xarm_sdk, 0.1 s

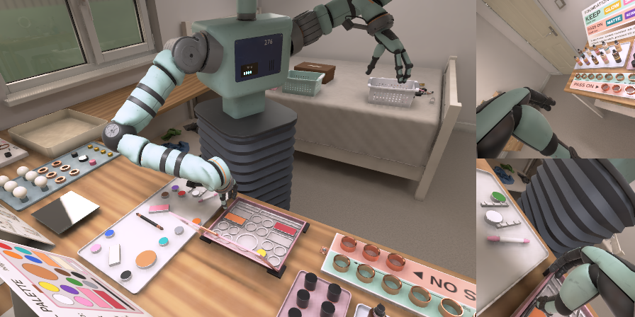R 246 -239 44, 1 1 -100, -59 81 0, 40, tips 12 13 105, 20 65 105, 5 65 105. L 418 177 411, 0 0 -100, -100 0 0, 81, tips 13 10 103, 18 -89 104, 3 -90 105. Base. Camera 863 -554 642, -73 43 -53, 53 85 -4
right.set_servo_cartesian([246.4, -239.0, 44.3, -179.9, 0.7, -143.6])
right.set_gripper_position(417)
right.move_thumb(12.3, 13.3, 104.5)
right.move_index(20.1, 65.4, 105.1)
right.move_middle(5.5, 65.4, 105.1)
left.set_servo_cartesian([418.1, 176.7, 410.7, -180.0, -0.3, -90.1])
left.set_gripper_position(850)
left.move_thumb(12.7, 10.3, 103.3)
left.move_index(17.8, -89.0, 104.3)
left.move_middle(3.4, -89.5, 105.2)
base.move(0.0, 0.0, 0.0)

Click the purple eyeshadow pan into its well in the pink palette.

right.set_servo_cartesian([202.6, -262.7, 43.9, -180.2, 0.3, -141.1])
right.set_gripper_position(416)
right.move_thumb(12.6, 13.0, 104.4)
right.move_index(20.1, 65.5, 105.1)
left.set_servo_cartesian([418.1, 176.7, 410.7, -179.9, -0.2, -90.1])
base.move(-0.1, -0.2, 0.0)
